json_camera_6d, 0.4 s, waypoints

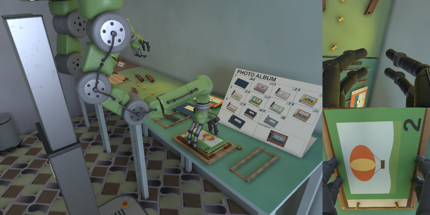R 193 138 979, 9 91 41, -81 31 -50, 120, tips 18 -68 147, 18 68 147, -18 68 147, -18 -68 147. L -111 -365 1407, 39 37 84, 41 -89 20, 29, tips 18 23 146, 18 -23 146, -18 -22 146, -18 23 147. Base. Camera 611, -5 -89 -46
{"right": {"position": [0.193, 0.138, 0.979], "rotation": [0.579, 0.291, -0.762, -0.810, 0.309, -0.498], "gripper": 0.120, "thumb": [0.018, -0.068, 0.147], "index": [0.018, 0.068, 0.147], "middle": [-0.018, 0.068, 0.147], "ring": [-0.018, -0.068, 0.147]}, "left": {"position": [-0.111, -0.365, 1.407], "rotation": [-0.822, -0.272, 0.500, 0.413, -0.889, 0.197], "gripper": 0.029, "thumb": [0.018, 0.023, 0.146], "index": [0.018, -0.023, 0.146], "middle": [-0.018, -0.022, 0.146], "ring": [-0.018, 0.023, 0.147]}, "base": [0.000, 0.000, 0.000]}

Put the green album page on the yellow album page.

{"right": {"position": [0.193, 0.135, 0.977], "rotation": [0.579, 0.291, -0.762, -0.811, 0.309, -0.498], "gripper": 0.124, "thumb": [0.018, -0.071, 0.147], "index": [0.018, 0.070, 0.147], "middle": [-0.018, 0.070, 0.147], "ring": [-0.018, -0.070, 0.147]}, "left": {"position": [-0.082, -0.330, 1.384], "rotation": [-0.820, -0.268, 0.506, 0.448, -0.851, 0.274], "gripper": 0.030, "thumb": [0.018, 0.023, 0.146], "index": [0.018, -0.023, 0.146], "middle": [-0.018, -0.023, 0.146], "ring": [-0.018, 0.023, 0.146]}, "base": [0.000, -0.001, 0.000]}
